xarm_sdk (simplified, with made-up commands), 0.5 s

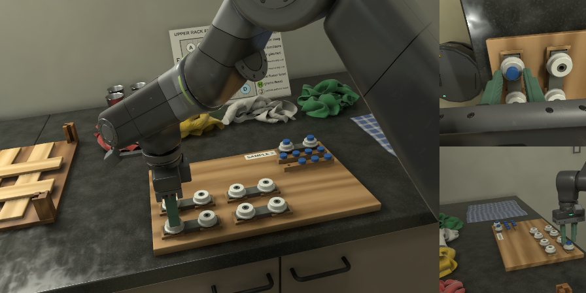R 467 462 923, 0 0 -100, 97 23 0, 30. Base. Camera -99 319 1375, 88 6 -48, 3 -100 -8
arm.set_servo_cartesian([466.7, 462.1, 922.9, 179.9, 0.1, 103.1])
arm.set_gripper_position(234)
base.move(0.0, 0.0, 0.0)

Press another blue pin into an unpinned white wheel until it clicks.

arm.set_servo_cartesian([538.4, 391.8, 936.6, 179.9, 0.1, 103.1])
